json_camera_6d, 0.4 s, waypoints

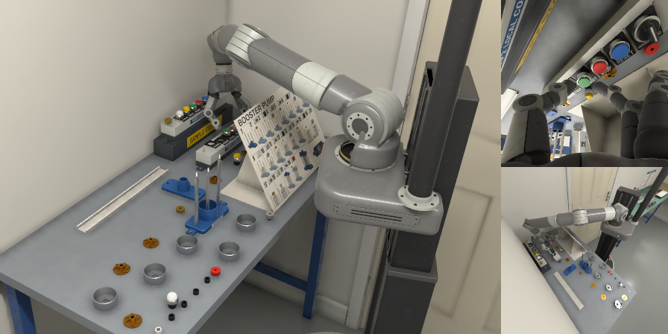R -79 -142 2018, 4 97 26, 98 -9 17, 33, tips 0 -29 175, 30 115 165, 0 27 178, -30 111 167. Base. Camera 1903, 6 -85 -53
{"arm": {"position": [-0.079, -0.142, 2.018], "rotation": [-0.189, -0.247, 0.951, 0.981, -0.087, 0.172], "gripper": 0.033, "thumb": [0.000, -0.029, 0.175], "index": [0.030, 0.115, 0.165], "middle": [0.000, 0.027, 0.178], "ring": [-0.030, 0.111, 0.167]}, "base": [0.000, 0.000, 0.000]}

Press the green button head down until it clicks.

{"arm": {"position": [-0.079, -0.147, 2.015], "rotation": [-0.189, -0.246, 0.951, 0.981, -0.087, 0.172], "gripper": 0.035, "thumb": [0.000, -0.030, 0.175], "index": [0.030, 0.121, 0.161], "middle": [0.000, 0.027, 0.178], "ring": [-0.030, 0.124, 0.157]}, "base": [0.000, 0.000, 0.000]}
